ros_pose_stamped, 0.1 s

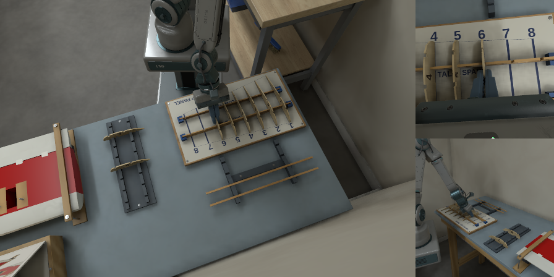R 437 164 35, 48 17 -86, 34 -94 0, 2. Base. Camera 838 153 853, -37 -2 -93, -2 100 -1
pose: {position: {x: 0.4371, y: 0.1642, z: 0.0350}, orientation: {x: -0.950, y: -0.165, z: -0.261, w: 0.045}}
gripper: {position: 0.0023}
base: {forward: 0.0000, left: 0.0000, turn_left: 0.000}

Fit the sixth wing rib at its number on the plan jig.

pose: {position: {x: 0.4371, y: 0.1641, z: 0.0349}, orientation: {x: -0.950, y: -0.165, z: -0.261, w: 0.045}}
gripper: {position: 0.0203}
